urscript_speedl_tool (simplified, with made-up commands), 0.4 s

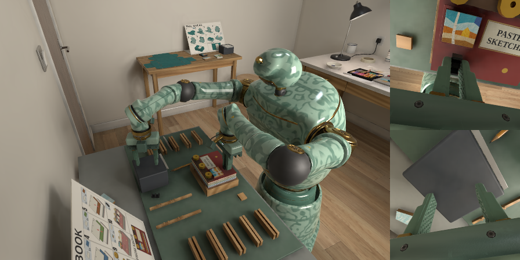R -195 590 701, 1 100 -1, 100 -1 3, 59. L 107 606 693, 0 100 0, -40 0 92, 13. Base. Camera 699, -1 54 84, 100 2 0

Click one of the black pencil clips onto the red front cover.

right: speedl(in_tool([0.000, 0.000, 0.000, 0.00, 0.00, 0.00]), a=5)
right: rq_move(119)
left: speedl(in_tool([0.001, 0.001, 0.037, 0.00, 0.00, 0.00]), a=5)
left: rq_move(255)
set_base([0.000, 0.000, 0.000])
